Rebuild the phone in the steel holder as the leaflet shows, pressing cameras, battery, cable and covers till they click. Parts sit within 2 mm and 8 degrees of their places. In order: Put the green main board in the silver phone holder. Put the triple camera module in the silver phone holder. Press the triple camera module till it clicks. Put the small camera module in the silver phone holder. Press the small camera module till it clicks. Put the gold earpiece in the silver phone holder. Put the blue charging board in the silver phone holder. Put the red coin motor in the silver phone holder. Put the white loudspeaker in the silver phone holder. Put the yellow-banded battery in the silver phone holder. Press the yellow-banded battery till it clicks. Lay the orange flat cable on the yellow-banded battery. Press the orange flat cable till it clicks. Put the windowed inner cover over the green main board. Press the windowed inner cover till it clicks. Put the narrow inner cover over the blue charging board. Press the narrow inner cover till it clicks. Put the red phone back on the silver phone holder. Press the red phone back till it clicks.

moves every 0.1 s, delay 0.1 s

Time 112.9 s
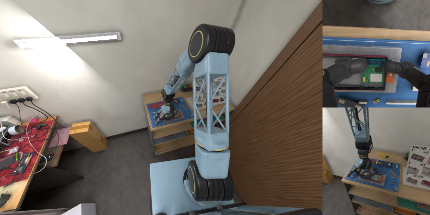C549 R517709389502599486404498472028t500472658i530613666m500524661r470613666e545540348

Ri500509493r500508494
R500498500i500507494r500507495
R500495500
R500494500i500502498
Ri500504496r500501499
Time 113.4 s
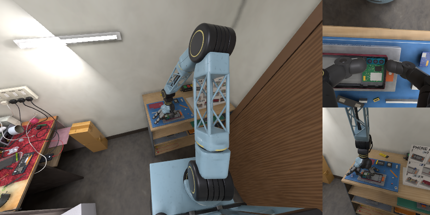C549 R517707389502599486404498472031t500472658i530621660m500526661r470624658e546539347

hold
hold
R492501496507500502500r500502498
R485503493513500503500t500501500
R487503494511500503500i500505496
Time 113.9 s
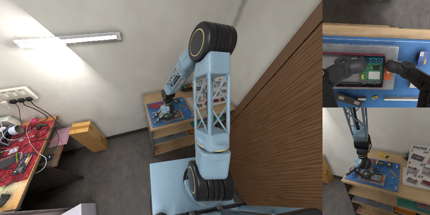C549 R514708387500600494404499472031t500472658i530622660m500526661r470623659e543537344

R494503498
R500505501i500503497
R500505500
R499505499
R499506499
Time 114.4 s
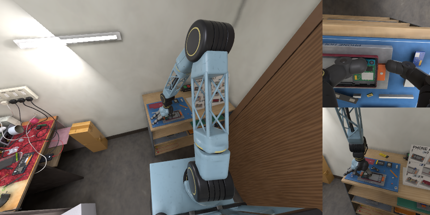C549 R513709387499600499404499472030t500472657i530625656m500526661r470623659e541537343

hold
R499504499t500499502
R499502499
R499500499
R500497499
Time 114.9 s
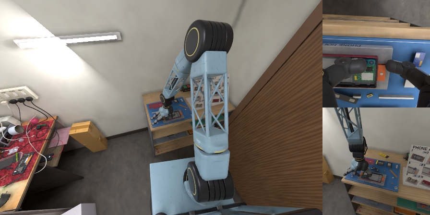C549 R513709387499600499404499472031t500472657i530625656m500526661r470623659e540536343

R500494500
R500489500
R500485500t500501500
R500489500
R500495500
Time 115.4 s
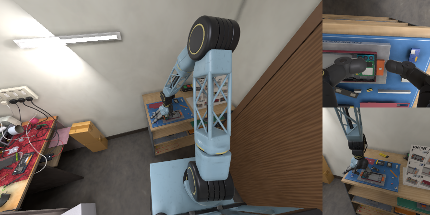C549 R513704387499600499404498471031t500472658i530625656m500526661r470623659e542534340

R500500500
hold
hold
hold
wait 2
R506497507t500503499m500496499r500502498
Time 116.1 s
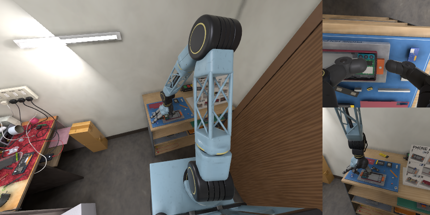C549 R513704387499600498404498472030t500472658i530625656m500526661r470623659e543533340

R512495516t500505499m500494499
R521496527500500501500
R526499535500499502500t500504500m500495500
R529500539i500499501m500496500
R530500539499500502500t500503500
